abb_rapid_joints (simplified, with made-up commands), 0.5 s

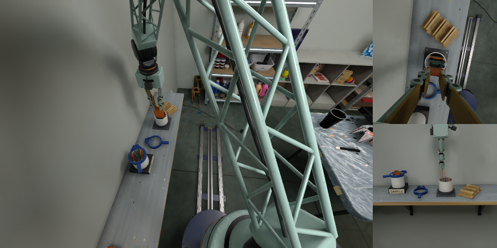R joints -35 40 103 0 38 36, 658 447 195, 0 0 -100, -1 -100 0, 25. Torso joints 229. Camera 55 216 802, 62 5 -78, 9 -100 0
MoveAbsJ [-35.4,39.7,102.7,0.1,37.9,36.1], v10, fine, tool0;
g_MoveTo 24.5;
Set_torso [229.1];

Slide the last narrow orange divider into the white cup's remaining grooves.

MoveAbsJ [-35.5,43.4,103.9,0.1,32.9,36.1], v150, fine, tool0;
g_MoveTo 14.9;
